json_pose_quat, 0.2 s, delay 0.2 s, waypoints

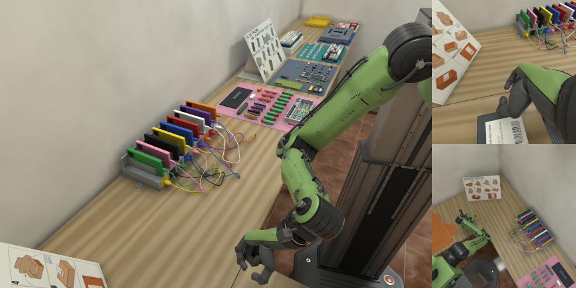R 428 -426 169, 57 -14 -81, -60 -74 -30, 10, tips 17 29 107, 18 64 107, 7 44 74, -10 40 66. Base. Camera 728 -400 789, -74 -23 -63, -28 96 -2
{"arm": {"position": [0.428, -0.426, 0.169], "rotation": [0.047, -0.882, 0.356, -0.306], "gripper": 0.010, "thumb": [0.017, 0.029, 0.107], "index": [0.018, 0.064, 0.107], "middle": [0.007, 0.044, 0.074], "ring": [-0.010, 0.040, 0.066]}, "base": [0.000, 0.000, 0.000]}

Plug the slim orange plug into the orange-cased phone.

{"arm": {"rotation": [0.047, -0.882, 0.357, -0.305], "thumb": [0.017, 0.028, 0.107]}, "base": [0.034, -0.002, -0.128]}
